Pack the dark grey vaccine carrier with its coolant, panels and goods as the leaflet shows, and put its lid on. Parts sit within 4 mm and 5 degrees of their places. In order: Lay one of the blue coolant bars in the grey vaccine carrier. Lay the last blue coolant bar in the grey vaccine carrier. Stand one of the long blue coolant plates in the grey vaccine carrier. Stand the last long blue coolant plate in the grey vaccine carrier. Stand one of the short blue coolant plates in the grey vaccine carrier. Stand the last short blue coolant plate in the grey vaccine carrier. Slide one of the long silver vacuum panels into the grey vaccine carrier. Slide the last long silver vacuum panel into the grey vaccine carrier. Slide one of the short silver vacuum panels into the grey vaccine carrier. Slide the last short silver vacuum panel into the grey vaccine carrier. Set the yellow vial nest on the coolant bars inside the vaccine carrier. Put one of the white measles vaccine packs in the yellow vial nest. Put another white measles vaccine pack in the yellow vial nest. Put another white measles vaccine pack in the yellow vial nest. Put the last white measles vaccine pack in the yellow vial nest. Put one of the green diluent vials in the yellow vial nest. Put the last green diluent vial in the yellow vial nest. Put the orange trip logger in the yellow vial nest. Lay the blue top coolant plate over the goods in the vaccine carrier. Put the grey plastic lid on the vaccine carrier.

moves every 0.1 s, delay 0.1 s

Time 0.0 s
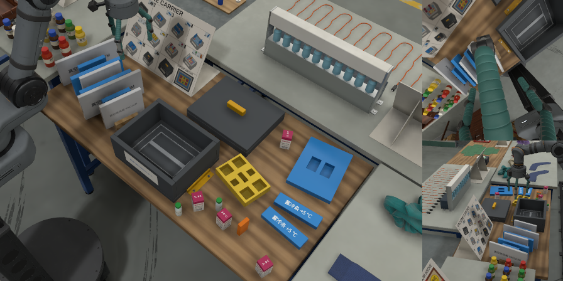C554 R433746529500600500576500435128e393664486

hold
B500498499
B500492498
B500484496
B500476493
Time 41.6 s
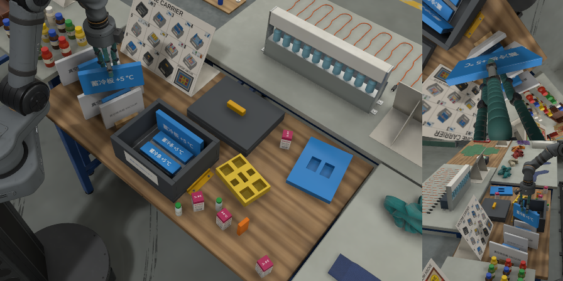C554 R417770517500600501423501436031e389661478

R529503452499522500500e513496478
R530503452499521500500
R530503452499521500500
R530503452499521500500
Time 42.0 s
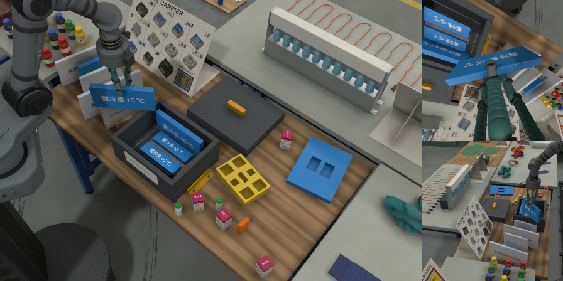C554 R430771497500600501407500464031e395659468

R530503452499521500500
R530503452500521500500
R530503453500521500500
R528503454499521500500
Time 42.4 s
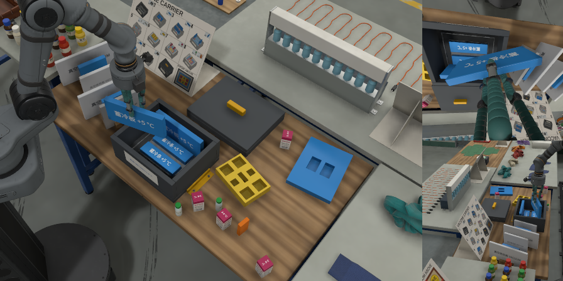C554 R443773476500600501400500495031e404659458

R526502458499519500500
R520501467499514499500
R513500478499510499500
R506500490
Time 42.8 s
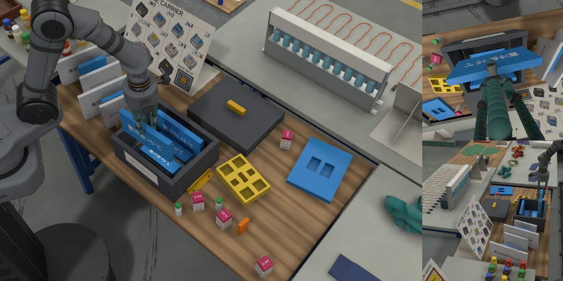C554 R451775462500600501402500517031e410660451

R502499497
hold
R500498500500500500500
R499500501
R500507501
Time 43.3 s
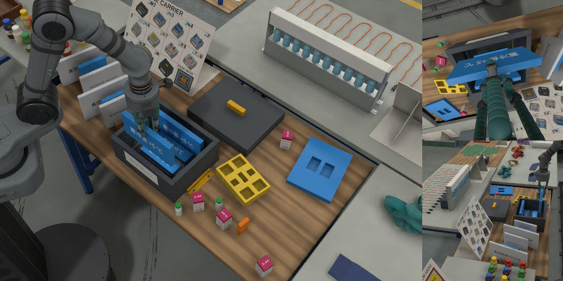C554 R452775461500600500402500518031e410660451

R500516501
R499525500
R500531500
R499536500
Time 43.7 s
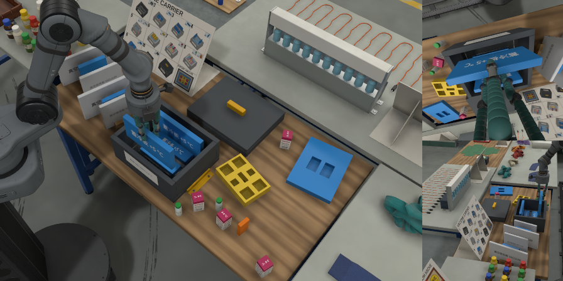C554 R452783461500600500402500518031e418664453

R500538500
R500535500
R499529499
R499519499
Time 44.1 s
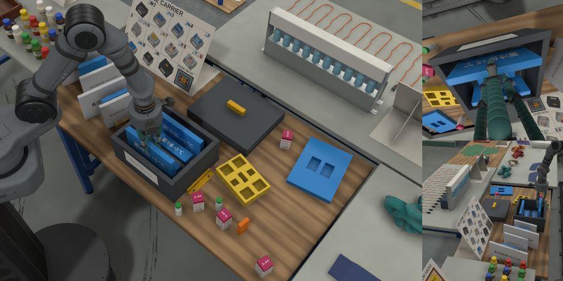C554 R452800461500600500402500518031e429673456

R499510500
R499506500
R500506500
hold
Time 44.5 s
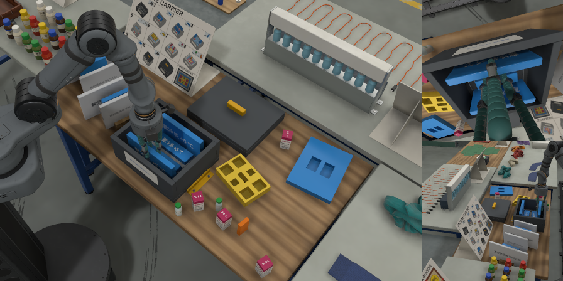C554 R452805461500600500402500518031e432676456

R500500500
hold
hold
R500501500500500500510
R500501500500500500504
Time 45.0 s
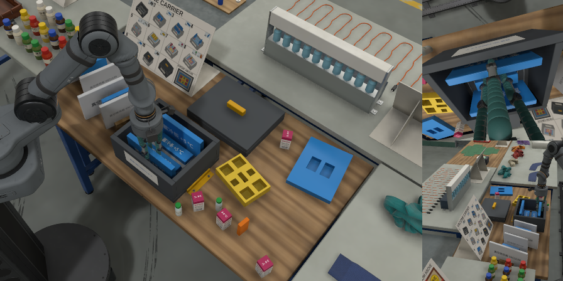C554 R452806461500600500402500518031e432676456

R500496500
R500488500
R500482500
R499478500
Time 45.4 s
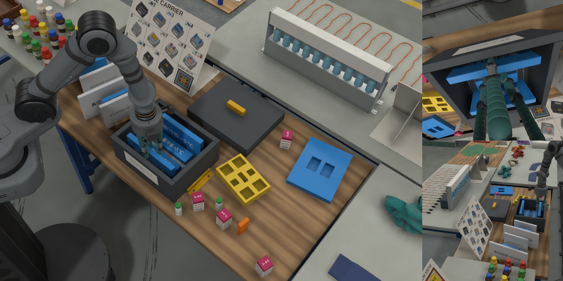C554 R452803461500600500402500518035e429673456

R496477506500497501500
R490478516500491500500
R483483528500484500500
R476492539500478500500
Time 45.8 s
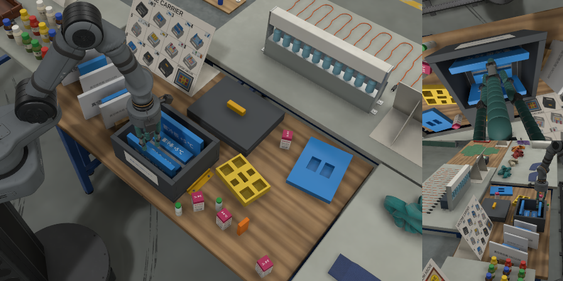C554 R449793465501600500400501510035e420667459

R474499544500475500500
R473501545500474501500
R473500545500475501500
R473500545500475500500
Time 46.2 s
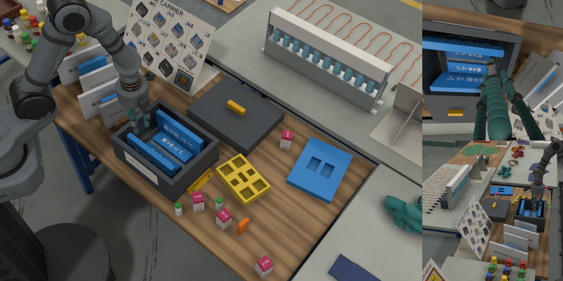C554 R438792484500600500404500473035e412667471

R472500545501475500500
R472500545501475500500
R473500545501474500500
R473500545501474501500
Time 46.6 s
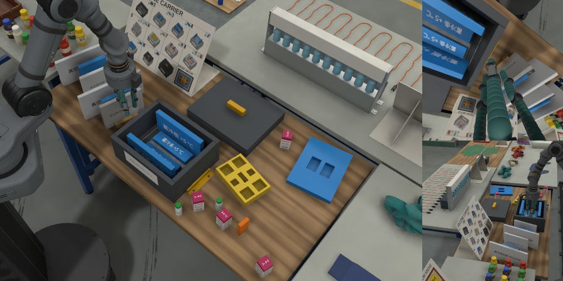C554 R426792504501600500421500439035e403668483

R474500543501475501500
R475499541501477500500
R478499535501481500500
R484500526500486500500
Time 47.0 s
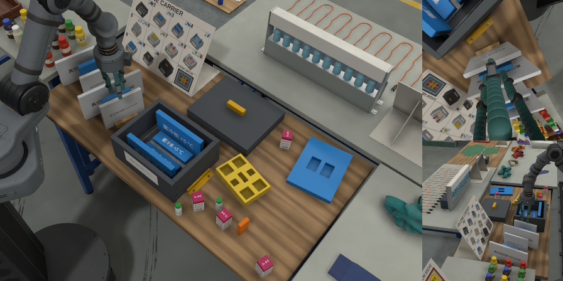C554 R415792522500600500447500415035e395671493

R492500515500491500500
R497500506
hold
hold
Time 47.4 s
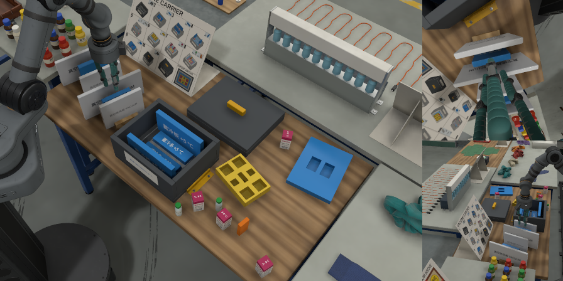C554 R412792527500600500457500410035e393672495

R500508500
R500517500
R500523499
R500524500501500500500
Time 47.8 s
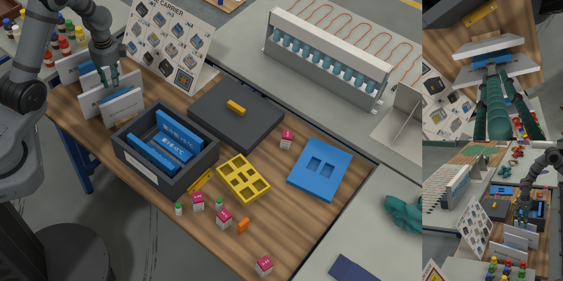C554 R412796527500600500457500410035e395675498

R500522500
R500519500
R500516500
R500513500
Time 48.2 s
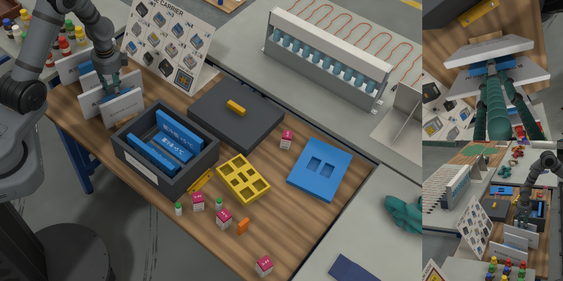C554 R412806527500600500457500410035e398681502

R500508500
hold
hold
R500500500500500500490
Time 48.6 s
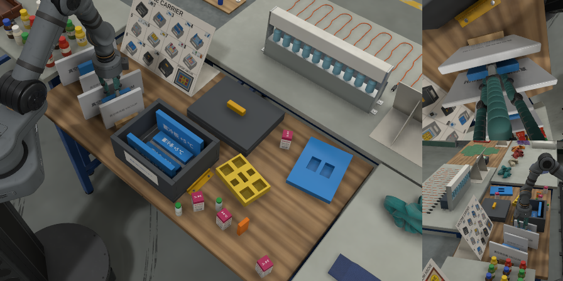C554 R412809527500600501457501410035e398682503

R500500500
hold
hold
hold
